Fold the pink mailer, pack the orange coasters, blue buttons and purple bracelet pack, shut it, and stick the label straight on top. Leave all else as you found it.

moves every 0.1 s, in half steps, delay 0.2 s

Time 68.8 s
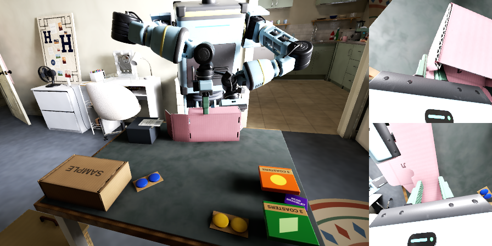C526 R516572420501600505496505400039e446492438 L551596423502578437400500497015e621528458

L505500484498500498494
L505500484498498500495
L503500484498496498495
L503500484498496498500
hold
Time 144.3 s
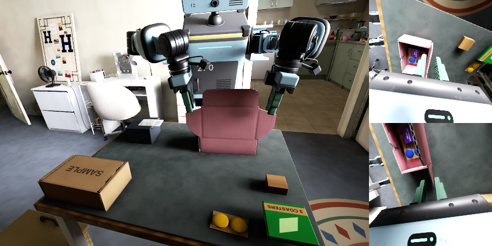C526 R502562398519598501482505402022e450507462 L565562384485599508480504402022e615515444

hold
hold
hold
hold
R500502500500502500500 L498500500502498500500
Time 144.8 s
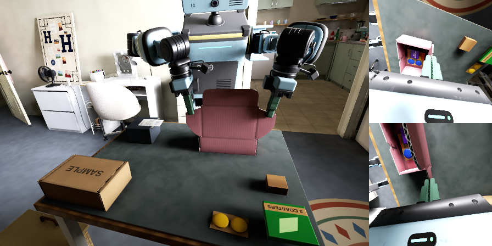C526 R502564398519598500482504402002e450508462 L565564385485599507479504402002e616517444

hold
R503502508500520502500 L499500508500480500500
R506502515498546502500 L500500516496454499500e546498507
R511502519496562503500e477476511 L499500522496438499500e550496509
R511502519498566502500 L497500523496434501500e542498508
R513502516500566500500 L495500519498436500500e529498508
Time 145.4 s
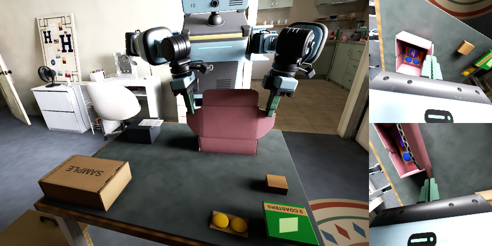C526 R503564399518598496465503406002e448507463 L565564386484599503497502400002e620517445

R514502514500566500500 L490500516498436500500e519496505
R516502514498566500500 L490502518496434501500e519496505
R518502514494566499500 L489502520494434503500
R518504514490564497500 L489504520491436505500
R518506515488564498500 L489506522487438506500
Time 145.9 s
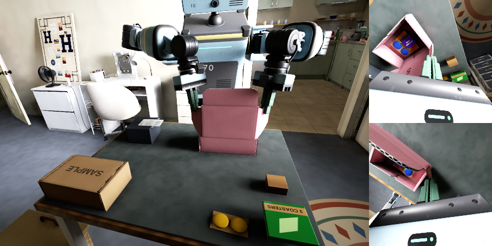C526 R506564404510598485417500444002e445500465 L564564392487599490555499417002e629516447

R519508517481562497500 L489508524481440511500
R519510519475560496500 L490510526476442514500
R519514521469556492500 L490514526472444518500e526510510
R520518523464552491500 L492518525467448521500
R516526528456544492500 L496526529461456524500
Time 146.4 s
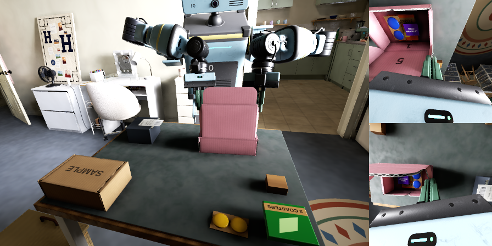C526 R511566409498594466400498499002e448495466 L561566398491594468592496461002e635517449

R515536532453532495500 L503536532455468525500
R511544533449518497500 L507546531451482521500e529552518
R507552531452508501500 L510552529452494517500e525552521
R503544524464502501516 L509548523465500511500e519548517
R502524514 L506530513485500506500e510526511
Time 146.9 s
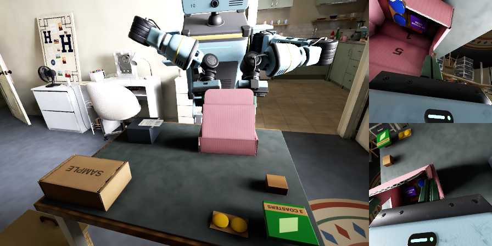C526 R515574416485571431405510530002e457496462 L559573407488571431599509492002e641527453

R501508504502500498500 Le505508503
R500496500
R501496506
R502488514
R503484524 L504506499
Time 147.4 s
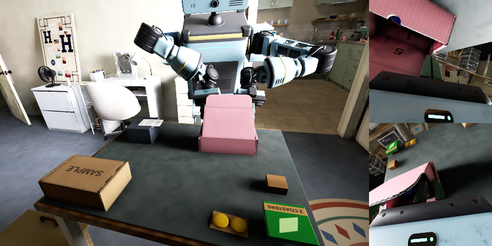C526 R516579420485559421405514529018e462502460 L560579410484557419599513490002e644533455

R506480525
R492484525502496500500e489478508
R459492522506490499500
R437496509510482499500
R434496489516474496500
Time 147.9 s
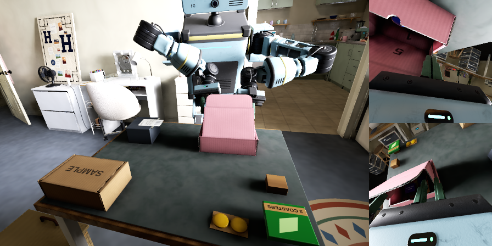C526 R516575426486560421405514528018e461498461 L560579410484557419599513490002e644533455

R446490463519466495500e380488564
R458488437524460497500e388506565
R471486425524458497519e428502549
R488484431518462495500e479480523
R504492443516466496500
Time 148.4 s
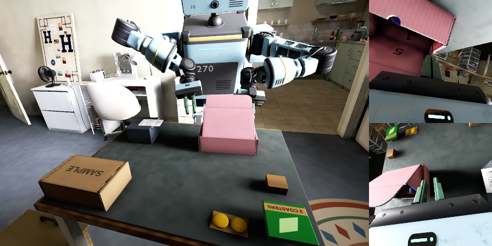C526 R501573420508572431401515504018e432496474 L560579410484556419599513490002e644534455

R511492448516470498533e521476493
R517490449516472498500e520500485
R525494452514472496500e517528477
R530498453514472496500e516550471
R534498457516470498515e523564466
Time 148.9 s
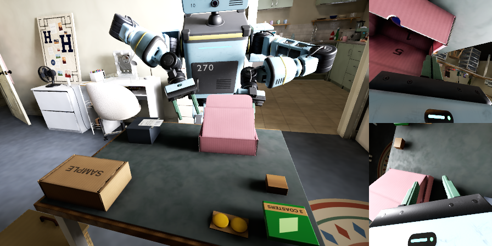C526 R501570403529581449405520477066e433491476 L560579410484557419599513490002e644533455

R553512462520464497500
R575526471521458495507
R591540489521458495500
R589548503519464495500
R557544514510480497500
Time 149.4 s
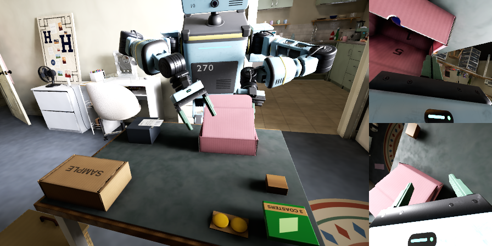C526 R512571393543586472415528456090e444508465 L560579410485557419599513490002e644533455

R519532517502494500500 L502504498504500499516
R500516512 L500502498506498499500
L500502498506498499500
L500498498504500499500
L500498500
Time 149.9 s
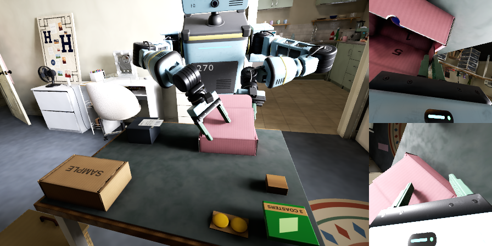C526 R527581395550586492427537443090e455518460 L560579410485558420599513491017e644533455

hold
hold
L500498502
L504488514
L508480525
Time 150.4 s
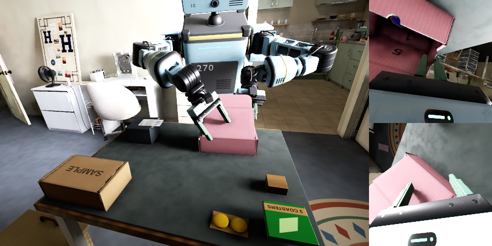C526 R527581395550586491427537443090e455518460 L560579410485560421599513491018e644532455

L516480526504500501500
L529484518508500503500
R501506504 L546488509515500508500
R503512510 L553492504524500513522e567470543
R504516512 L533484507535500517500
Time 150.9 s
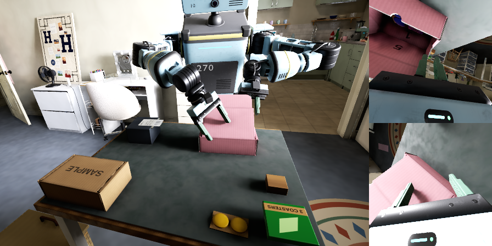C526 R527581395550586491427537443090e455518460 L564575415484562423599514491018e649530457

R502520512 L501470518546498522540
R502522512 L470460529556498526534
R502524512 L451456536561500528540
R504536512 L432456532557502530530
R502540512 L433476524553498529520e470494476
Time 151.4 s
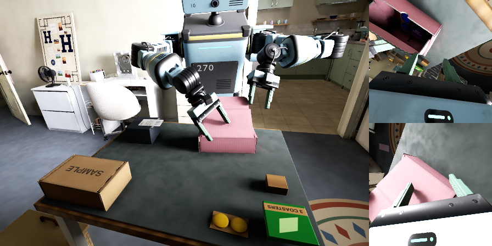C526 R527583397551585491427538443090e453518461 L568568421470584454594535503070e659521464

R498520502 L439498523548498523500e468506476
R501516504 L442512521541500520507e466520477
L444528516537500519500e465532479
R500506502 L443534512533500517506
L443536512533500515500
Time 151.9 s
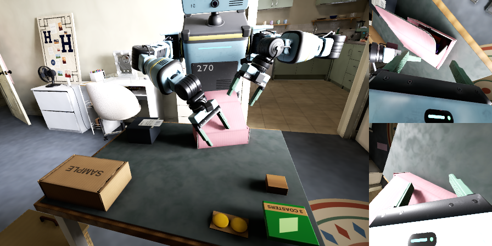C526 R528590399550586491427537443090e453521461 L551565427451587494584549523105e651521458

L449536512530500514500
L469522507518500510500
hold
hold
hold
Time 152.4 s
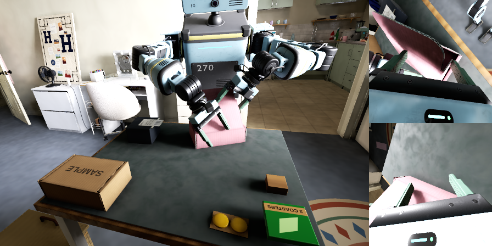C526 R528590399550586492427537443090e453521461 L539572429441579514578552536110e642531454

hold
hold
hold
R498500500
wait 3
R497484505500484500500
R494466511500470500500
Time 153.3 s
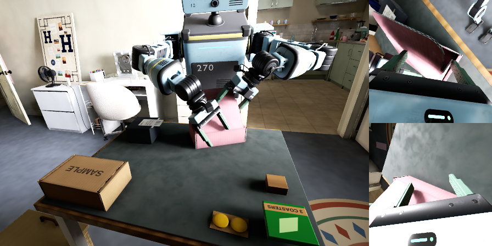C526 R527590399550586491427536442090e453521461 L539572429441579513578552535110e642531454

R492458513498466500500
R490462514498466500500
R490468514500468500500
R494476513500474500500 L504494499
R496490513500486500500 L527462494
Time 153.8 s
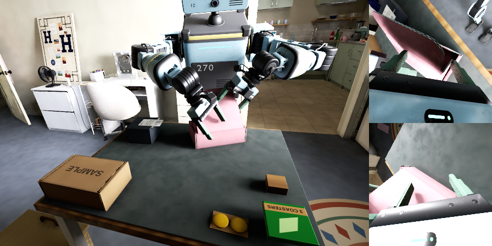C526 R526582402550586503443536426090e453520461 L539572429441579513578552535110e642531454

R498504512 L551430490
L555424504495498495500
L545438528488498490500e539450519
L525460557477498481500
L506482580470498474500
